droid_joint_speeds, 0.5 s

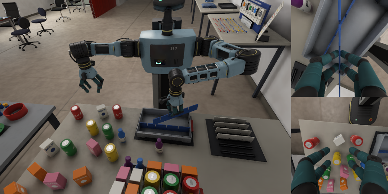R joints 110 96 -87 124 101 -110 -61, 331 -399 230, 0 0 -100, 0 100 0, 45, tips 19 -30 131, 19 31 131, -19 31 131, -19 -31 131. L joints 99 26 -101 113 -87 82 -68, 386 40 108, 3 3 -100, -90 -43 -4, 0, tips 19 7 130, 19 -7 130, -19 -6 130, -19 7 130. Torso joints 673. Base. Camera 937 -33 703, -75 -11 -66, -9 99 -6

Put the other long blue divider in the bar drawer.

[0.00, 0.00, 0.00, 0.00, 0.00, 0.00, 0.01, 0.60, 0.000, 0.000, 0.000, 0.000, 0.000, 0.000, 0.000, 0.000, 0.000, 0.000, 0.000, 0.000, -0.05, -0.33, 0.04, -0.13, -0.02, 0.01, -0.58, 1.00, 0.000, 0.000, 0.000, 0.000, 0.000, 0.000, 0.000, 0.000, 0.000, 0.000, 0.000, 0.000, 0.000, 0.000, 0.000, 0.000]
